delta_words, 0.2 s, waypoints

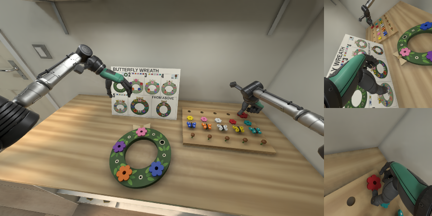R 494 440 488, 0 100 1, 92 0 39, 34, tips 15 13 110, 15 81 111, 6 44 74, -10 40 66, -21 39 59. L -223 303 484, 0 100 0, -100 0 -9, 78, tips 15 0 124, 21 -93 125, 4 -93 125, -12 -93 122, -27 -91 108. Base. Head 3 32. Camera 481, 0 63 78, 100 1 0

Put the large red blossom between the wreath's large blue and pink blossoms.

R left 1 down 4 open 1t500500500i500500499m500501499r500500500l500500500 L right 0 open 1t500500500i500500500m500500500r500500500l499497498 B500500500
